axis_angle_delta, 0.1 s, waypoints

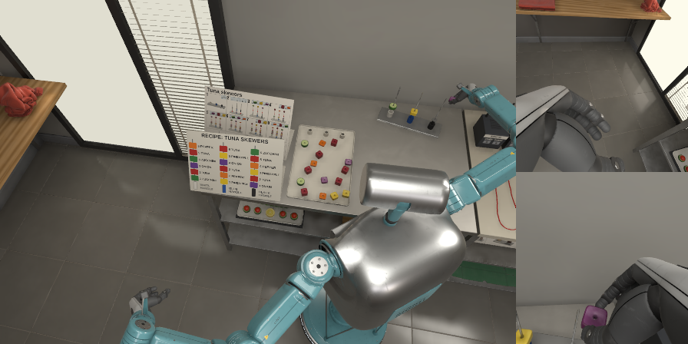R 434 -699 251, 43 17 -89, 36 -93 -1, 14, tips 15 26 124, 15 67 125, 7 44 64. L 218 683 340, 37 -64 -67, -52 -74 42, 36, tips 15 -21 125, 21 -72 126, 4 -72 125. Base. Camera -176 470 1433, 49 -19 -85, -45 -89 -6

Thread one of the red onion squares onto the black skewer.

right position: -0.1 -0.5 0.0; rotation: -0.81 0.17 0.56 0.2; gripper: 0.0; thumb: 0.1 0.4 -0.1; index: 0.1 -0.4 -0.1; middle: 0.0 0.0 0.2
left position: 0.0 0.1 0.0; rotation: 0.02 0.02 -1.00 0.8; gripper: 3.5; thumb: 0.0 0.0 0.0; index: 0.0 0.0 0.0; middle: 0.1 0.0 0.0
base: 0.0 0.0 0.0
